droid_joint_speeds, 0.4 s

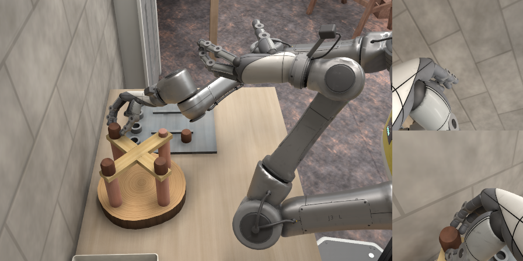R joints 67 30 -62 78 23 -66 123, 869 -51 216, 44 49 -75, 75 -66 2, 34, tips 14 24 134, 26 75 136, 6 74 136, -11 47 60. L joints 65 16 -18 142 10 -110 142, 552 52 605, 57 -82 11, -81 -53 24, 104, tips 9 10 133, 25 -112 135, 6 -113 135, -11 -113 131. Torso joints 704. Camera 514 772 1024, 11 -72 -69, -99 -15 0

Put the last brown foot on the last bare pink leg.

[-0.14, 0.39, 0.03, 0.43, 0.18, 0.19, -0.21, 0.49, -0.003, -0.017, 0.000, 0.000, 0.023, 0.000, 0.000, 0.023, 0.000, 0.000, -0.009, 0.022, 0.00, 0.00, 0.00, 0.00, 0.00, 0.00, 0.00, 0.00, 0.000, 0.000, 0.000, 0.000, 0.000, 0.000, 0.000, 0.000, 0.000, 0.000, 0.000, 0.000, 0.000]
